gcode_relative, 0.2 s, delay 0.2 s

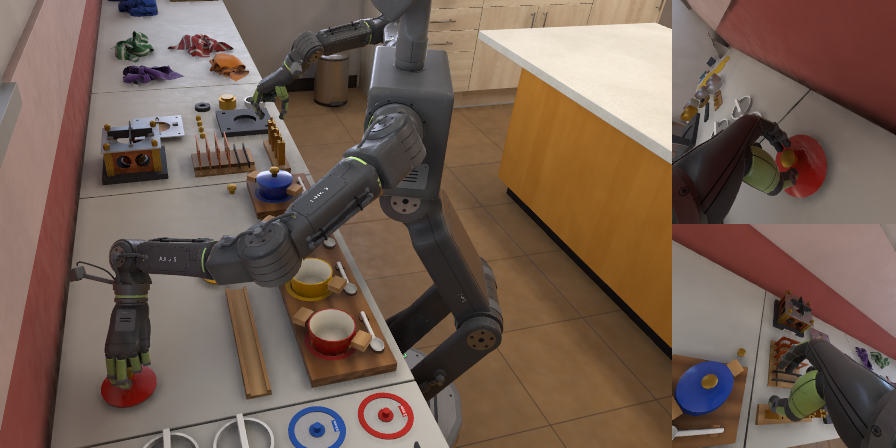R 384 -332 229, -1 0 -100, 100 0 -1, 42, tips 15 18 124, 23 75 125, 6 76 125, -10 40 66, -22 39 60. L 509 491 49, 0 0 -100, 15 -99 0, 33, tips 15 -23 124, 23 -71 125, 6 -71 125, -10 -40 66, -21 -39 59. Base. Camera 70 1233 936, 6 -83 -56, -99 -10 4

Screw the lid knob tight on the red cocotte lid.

T1 G91 G1 X0.0 Y0.0 Z0.0 A0.0 B0.0 C0.0 S42.2
T2 G91 G1 X1.3 Y-0.3 Z0.1 A0.0 B0.0 C0.0 S20.5
T2 M100 (thumb) -0.2 1.5 -1.5
T2 M100 (index) -0.7 -4.8 -0.5
T2 M100 (middle) 0.0 -5.5 -0.7
